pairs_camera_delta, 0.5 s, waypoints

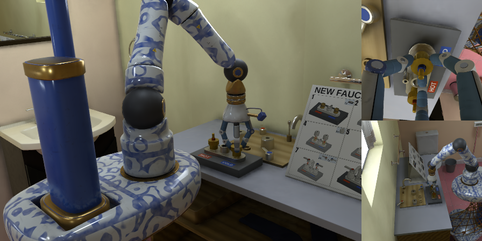R 185 83 1233, 6 95 31, -92 17 -35, 31, tips 0 -23 146, 21 11 146, -20 13 145. Base. Camera 539, -7 -95 -30

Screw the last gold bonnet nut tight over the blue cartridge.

position x=+0 y=-2 z=+0 rotation rx=-0.2 ry=-1.5 rz=-0.4 grip=+2 thumb thumb_x=+0 thumb_y=-1 thumb_z=+0 index index_x=+1 index_y=+1 index_z=+0 middle middle_x=-2 middle_y=+0 middle_z=+0 | base forward=+0 left=+0 turn_left=+0.0
